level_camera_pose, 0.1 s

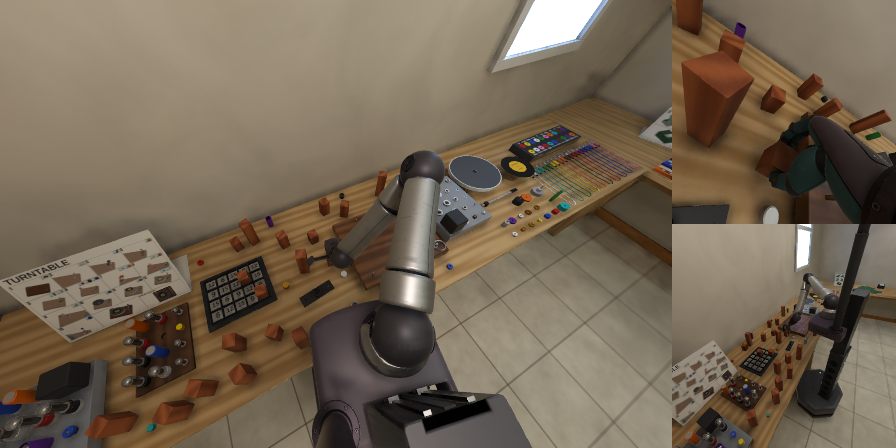R -21 856 436, 0 100 0, -22 0 97, 35, tips 15 20 124, 24 69 125, 7 69 125, -9 40 59, -21 40 53. Base. Camera 926, 0 82 58, 100 0 0
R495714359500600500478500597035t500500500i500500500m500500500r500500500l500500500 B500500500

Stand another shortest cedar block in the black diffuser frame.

R494698359500600500477500597020t502518496i499490498m499492498r500500499l500500499
